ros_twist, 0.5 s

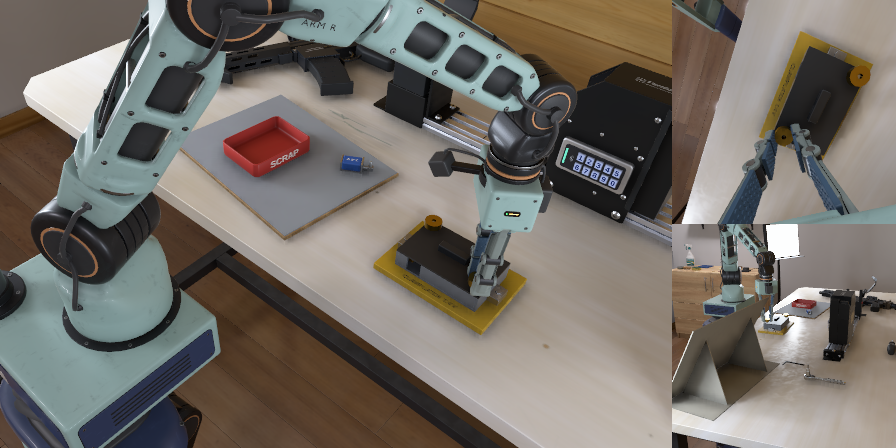R 381 -327 73, 0 1 -100, 79 61 0, 24. Base. Camera -205 -543 697, 57 46 -68, 65 -76 4

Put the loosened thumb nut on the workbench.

twist: {linear: {x: 0.000, y: 0.001, z: 0.003}, angular: {x: -0.01, y: -0.02, z: 1.94}}
gripper: {position: 0.000}
cmd_vel: {linear: {x: 0.000, y: 0.000}, angular: {z: 0.000}}
